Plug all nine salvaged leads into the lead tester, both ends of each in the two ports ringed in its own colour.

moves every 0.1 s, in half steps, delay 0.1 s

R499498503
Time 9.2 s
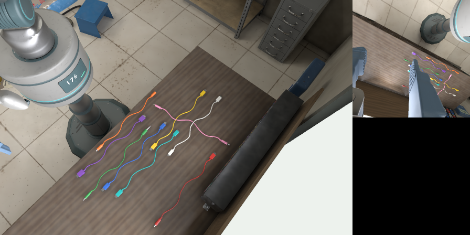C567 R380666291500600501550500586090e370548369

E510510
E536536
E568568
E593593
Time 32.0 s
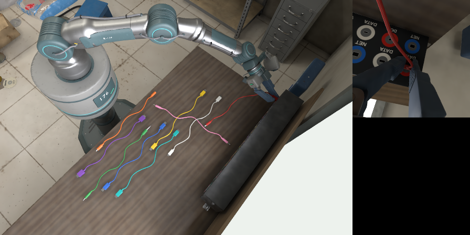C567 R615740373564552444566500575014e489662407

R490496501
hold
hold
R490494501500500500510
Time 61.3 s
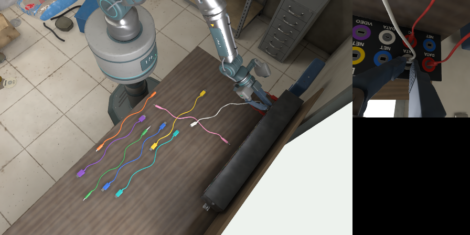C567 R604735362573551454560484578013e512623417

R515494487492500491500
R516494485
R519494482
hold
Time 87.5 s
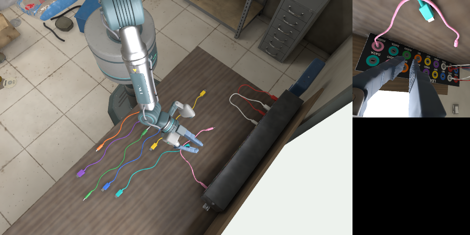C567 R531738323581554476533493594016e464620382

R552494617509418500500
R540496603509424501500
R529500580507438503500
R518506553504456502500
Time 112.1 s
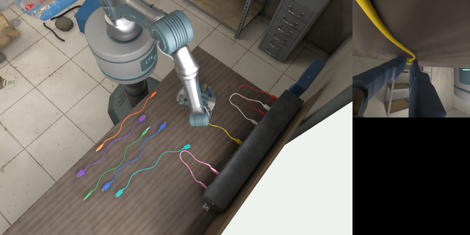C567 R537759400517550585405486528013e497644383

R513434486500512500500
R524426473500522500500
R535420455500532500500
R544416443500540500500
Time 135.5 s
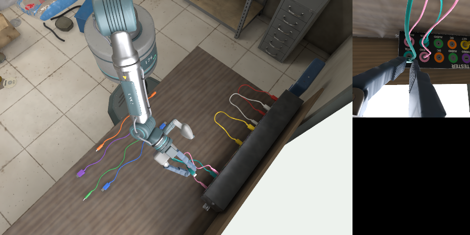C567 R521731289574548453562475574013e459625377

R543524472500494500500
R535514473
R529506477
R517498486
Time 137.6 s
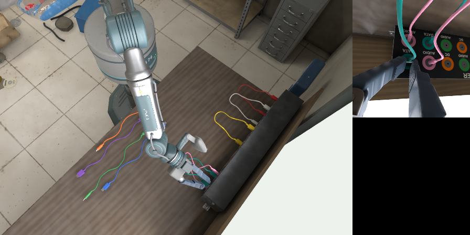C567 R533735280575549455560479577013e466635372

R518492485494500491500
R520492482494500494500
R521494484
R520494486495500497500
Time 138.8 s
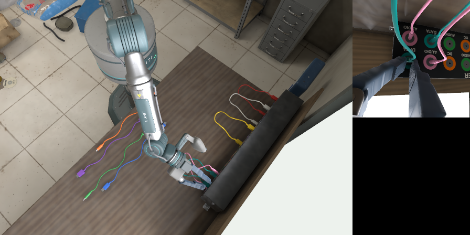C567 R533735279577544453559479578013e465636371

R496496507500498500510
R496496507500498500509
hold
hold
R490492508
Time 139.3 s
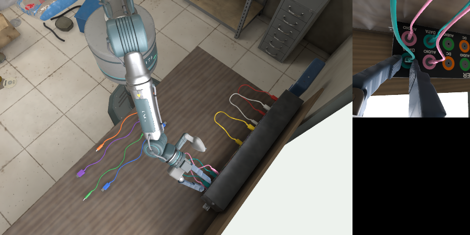C567 R533735280577544453559479578023e465636371

R480484523
R465470535
R455458545
R447454555500496500500
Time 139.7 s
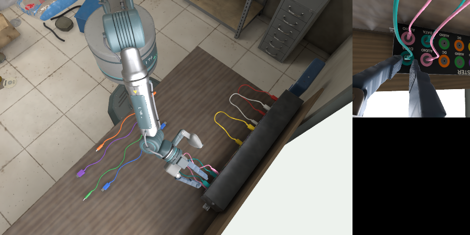C567 R528731284577543453559479578022e461628375

R442454563500490500500
R439468575501472503500
R438494591500446504500
R440522602498426506500
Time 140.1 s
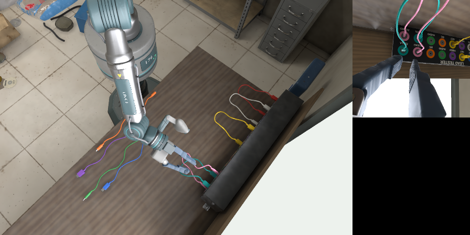C567 R515723299582544464548480586022e451619379

R440540609499414507500
R440548614499410508500
R436552614497408508500
R434550612495408505500
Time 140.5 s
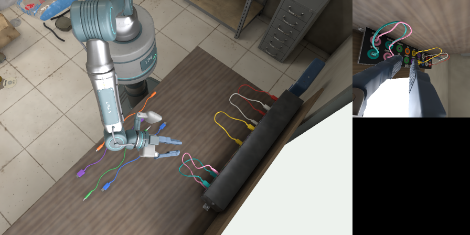C567 R503732321586548517490483598022e444629371

R431550609494408505500
R437546598496416504500
R447544583497430503500
R462538559497450503500
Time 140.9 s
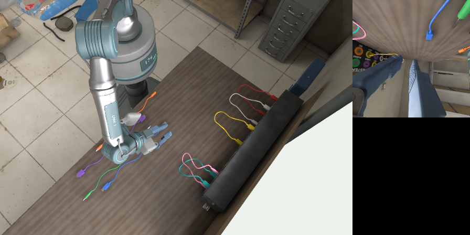C567 R489742342560551561435486575022e447639367

R476534535496470502500
R488524516499486502500
hold
hold
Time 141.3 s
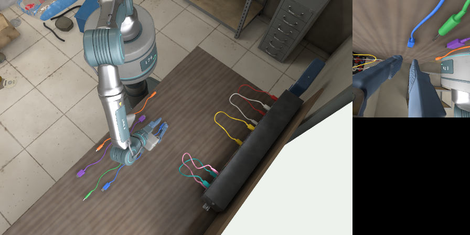C567 R485748349547553571422486561022e449642365

hold
hold
hold
R501516506500502500500
R502534507500504500500
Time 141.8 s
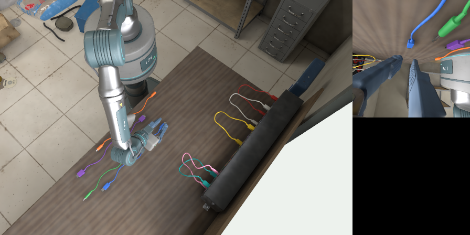C567 R485748349547553571422486561022e449642365

R502542507500506500500
R501542506
R499536504499502502500
R500526503
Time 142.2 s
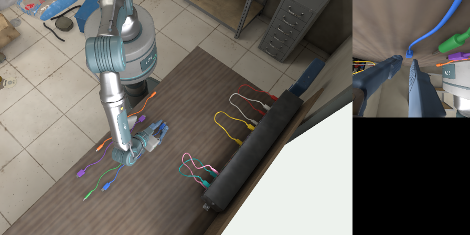C567 R486758350549553570424486564022e449649362

R500512503
hold
R499504504500500500478
hold
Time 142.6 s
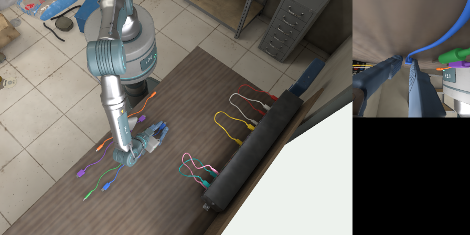C567 R486760349549553569424487564022e449650362

hold
hold
hold
hold
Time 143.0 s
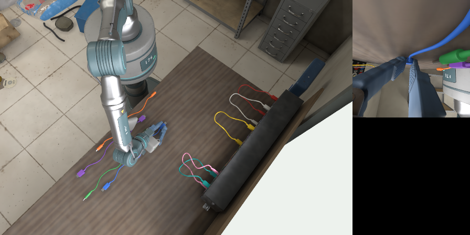C567 R486760349549552569424487564013e449650362

R499484507499502502500
R509464512499504502500
R531454526500508500500
R552462541500514500500
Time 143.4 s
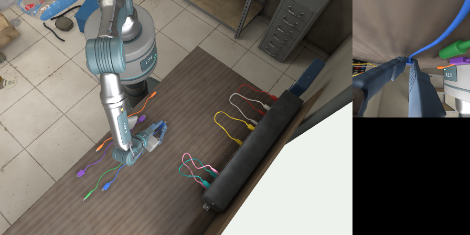C567 R487756351551553568426486566013e450644365

R572474554500520500500
R582482561501522498500
R588488564501524498500
R587488565501526498500
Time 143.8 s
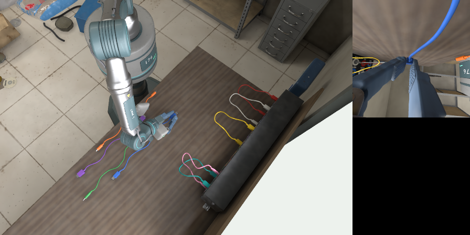C567 R503751362560553560436486576013e457633371

R588488566501526498500
R587488565501526498500
R588490566501526498500
R588490566501528498500
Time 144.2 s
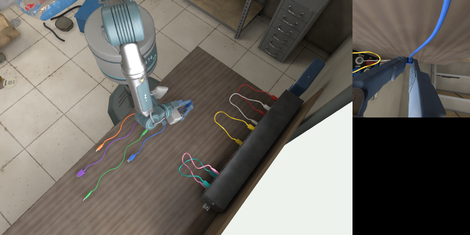C567 R522749376570552548452486586013e468626378

R586490567501532496500
R584490569501536496500
R580494572501542496500
R577496574500548496500
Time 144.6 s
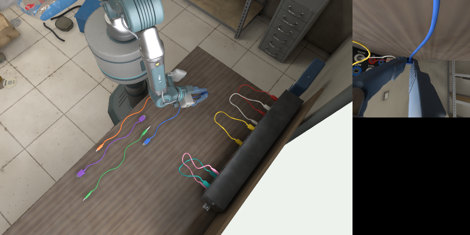C567 R541748390581551530474485596013e482621388

R567498571500552498500
R554502569500556498500
R542506563499560496500
R529508556499562496500
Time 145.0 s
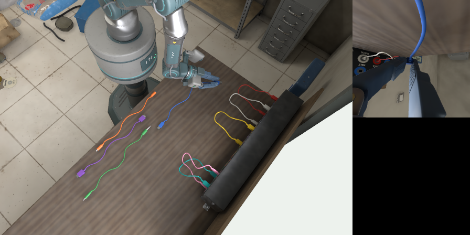C567 R554749405586550497513485598013e505622408

R524508551496562497500
R540500539496560498500
R568490526496556498500
R589478504499538499500
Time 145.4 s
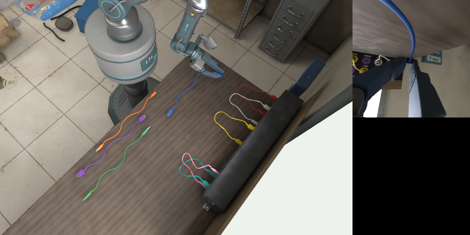C567 R562750414577549459553486584013e522624442

R595470483
R592468463502500501500
R586470460500494503500
R579480460
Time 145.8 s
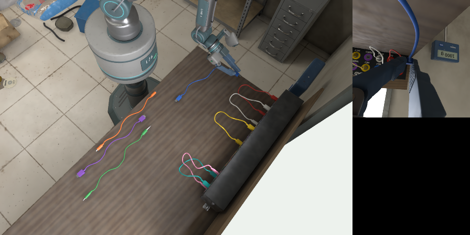C567 R580746411571549450562487577013e519620445

R573492459502498501500
R565504453502498501500
R561510449
R558514447
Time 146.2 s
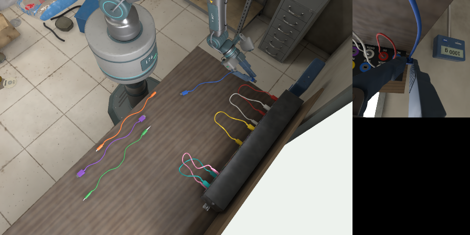C567 R598745400572551452561488578013e520623438

R555516447
R544514446
R530512447
R511510447
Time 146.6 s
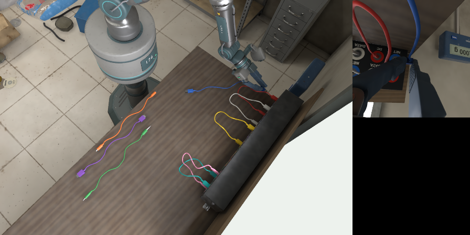C567 R609749389572551453561488578013e523630431

R497508448
R496504455
R503502466
R506500481
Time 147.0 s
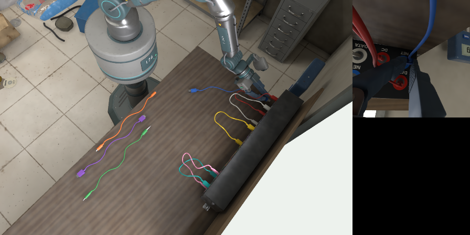C567 R610751378572551453560487579013e523633425

R501498493
hold
hold
hold
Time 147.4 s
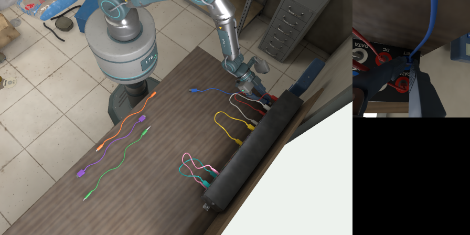C567 R611751377572551453561487579013e523634425

hold
R500496497
R501496493502500501500
R502496491
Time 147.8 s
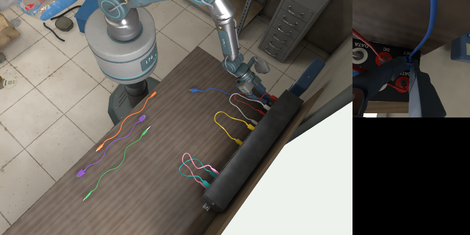C567 R611751376572551453561487578013e523634424

R505496494503498500500
R508496494
R508496491500500500500
hold
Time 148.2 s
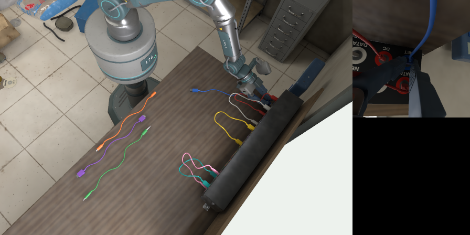C567 R612751375572552454560487579013e522634423

hold
hold
R501498498
hold
R505496494497500497500
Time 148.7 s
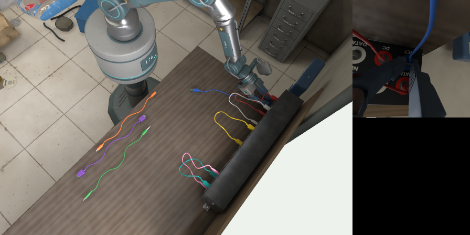C567 R613751374572552453560487579013e523634423

R511496491495500493500
R513496488494500492500
R517494486492500491500
R521494481
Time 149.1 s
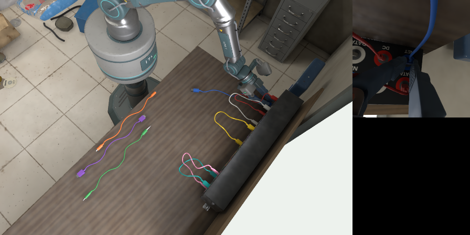C567 R614751374573548452560488579013e524637423

R524496478
R520496483
R519496484
R511496491
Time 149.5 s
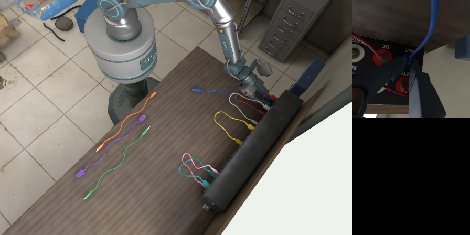C567 R614751373573548452560488579013e524637423

R503496497
R499496502
R495496503
R495496503
